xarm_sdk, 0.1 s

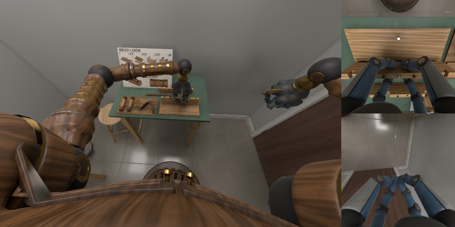R 556 -510 218, 27 -15 -95, 72 -62 31, 5, tips 0 -13 178, 11 0 179, 0 12 178, -12 0 178. L 644 2 59, 0 2 -100, -75 67 1, 24, tips 0 23 177, 22 1 177, 0 -21 177, -21 0 177. Base. Camera 105 5 733, 52 7 -85, 12 -99 0
right.set_servo_cartesian([556.4, -509.8, 217.5, 162.1, -3.4, 50.1])
right.set_gripper_position(21)
right.move_thumb(0.0, -12.7, 178.4)
right.move_index(11.4, -0.2, 178.5)
right.move_middle(-0.2, 11.7, 178.4)
right.move_ring(-11.9, -0.3, 178.1)
left.set_servo_cartesian([644.5, 2.4, 58.6, 179.4, 0.6, -131.8])
left.set_gripper_position(103)
left.move_thumb(0.0, 22.6, 177.0)
left.move_index(21.5, 0.9, 177.3)
left.move_middle(-0.4, -20.7, 176.8)
left.move_ring(-20.7, 0.0, 176.7)
base.move(0.0, 0.0, 0.0)

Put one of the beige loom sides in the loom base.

right.set_servo_cartesian([556.4, -509.8, 217.6, 162.2, -3.4, 50.1])
right.set_gripper_position(0)
right.move_thumb(0.0, -10.5, 177.4)
right.move_index(7.4, -0.2, 176.5)
right.move_middle(-0.2, 7.6, 176.4)
right.move_ring(-8.8, -0.2, 176.1)
left.set_servo_cartesian([644.2, 3.3, 54.9, 179.4, 0.6, -131.8])
left.set_gripper_position(37)
left.move_thumb(0.0, 18.1, 174.7)
left.move_index(14.3, -4.9, 173.8)
left.move_middle(5.2, -14.7, 173.8)
left.move_ring(-13.7, 6.8, 173.1)
base.move(0.1, 0.0, 0.0)
